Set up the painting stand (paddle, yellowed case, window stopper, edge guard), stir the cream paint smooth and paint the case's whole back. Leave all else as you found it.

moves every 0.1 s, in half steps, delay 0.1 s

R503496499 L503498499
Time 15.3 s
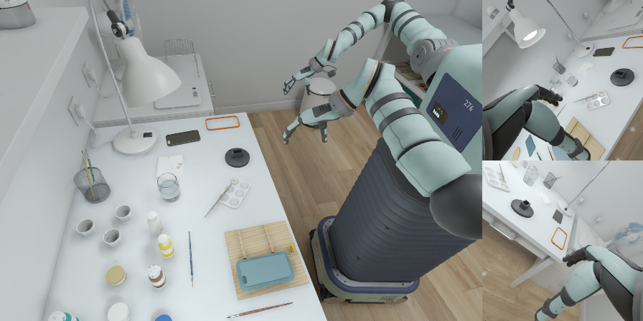C547 R564649488500600500400500500081t513490603i518589604m503590605e646577524 L544611373500600500600500500080t513510603i518411604m503410605e583574299

Lm500501500
Li498500500m500516499
Li497500500m500537488
L503496497i496500500m501547468
Li497500500m502536463
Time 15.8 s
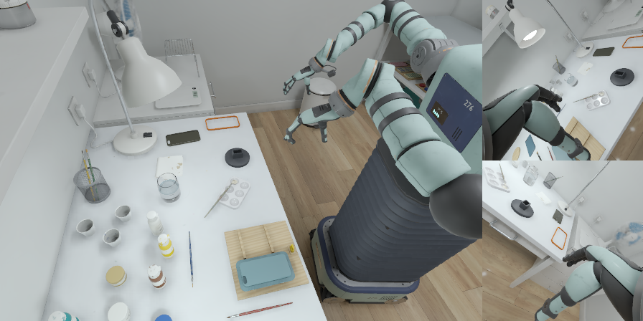C547 R564649488500600500400500500081t513490603i518589604m503590605e646577524 L545611373500600500600500500074t513510603i516411604m503437600e583574299

Li498500500m501517472
hold
Lm500502494
Lm500500496
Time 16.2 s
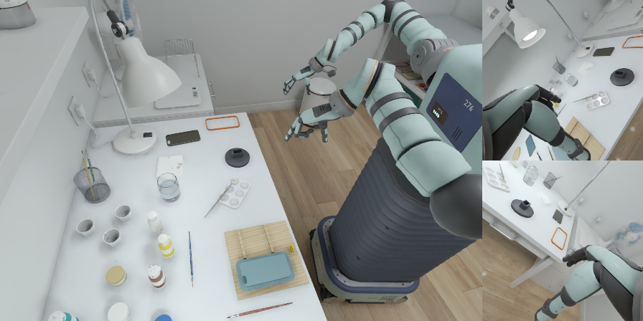C547 R564649488500600500400500500081t513490603i518589604m503590605e646577524 L545611373500600500600500500061t513510603i513411604m505463566e583574299

Rt500499500i500502500
Rt500493497i500508496m500505498
Rt499487493i500515491m500512493
Rt500482488i500517489m500517489
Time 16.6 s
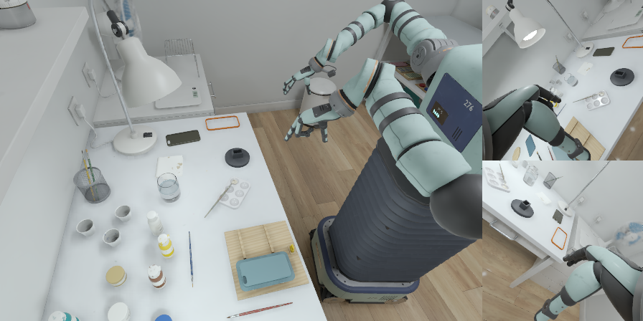C547 R564649488500600500400500500081t512486602i518592603m503592604e646577524 L545611373500600500600500500061t513511603i513411604m505463563e583574299

Rt499485488i500516488m500513490
Ri500511490m500511491
Ri500506493m500506495
Rt501499498
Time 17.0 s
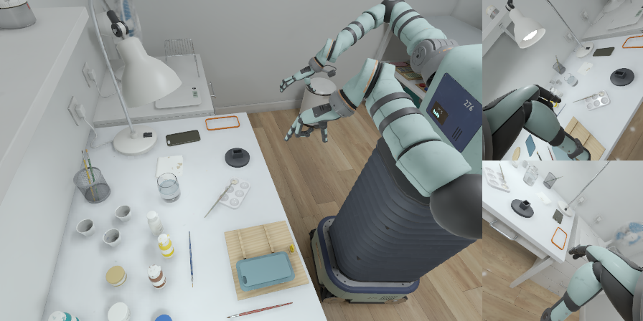C547 R564649488500600500400500500081t512470590i518608592m503609592e646577524 L545611373500600500600500500061t513511603i513411604m505463563e583574299

Rt501500500i500499501m500500501 Li500501500
R492502484500484500500t501501501i500498501m500499500 L508512471500512500500t500499500
R471510460500458500500t500508506i500493505m500496502 L518536430500530500500
R458514444499442502500t500502502i500497502m500497502 L526550405502542501500t500499500
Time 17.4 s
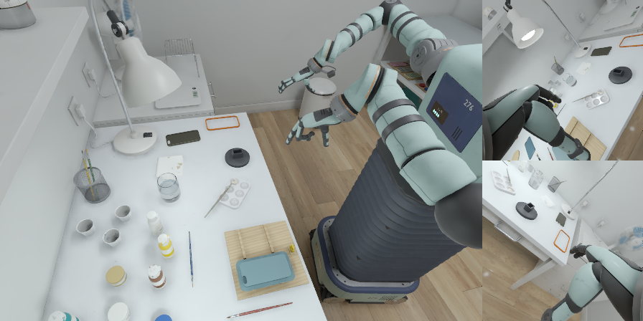C547 R562650486501600500400501490081t512470590i518608591m503609592e645579524 L546613369500600500600500493059t513510603i513412604m505463563e585576296

R456514439499438502500t500503504i500496504m500496504 L526552398502546501500t500498501i500502501
R458514440501438503500i500497503m500496504 L526552398500546500500i500501501
R457514441501438503500t500502502i500495503m500495504 L528554401498544499500t500498501i500503501
R456514443499438502500t500506504i500494504m500495504 L527554403498544499500i500501500
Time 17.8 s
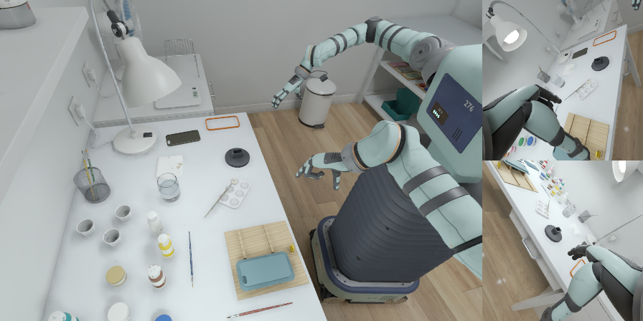C547 R552654473500600500416500446081t512474594i518603595m503605596e635596522 L551626346500600500591500460057t513508604i513413605m505463563e603587272

R455516445499438502500t500505503i500495504m500495504 L527552403500546500500t500498500i500501500
R456516443499438502500t500508505i500496503m500495504 L528552401500546500500
R457516441499438502500t500508504i500494503m500494503 L526554400500546500500t500499500
R456514443501438503500t500508504i500493504m500494503 L525554402500546500500t500497501i499500500
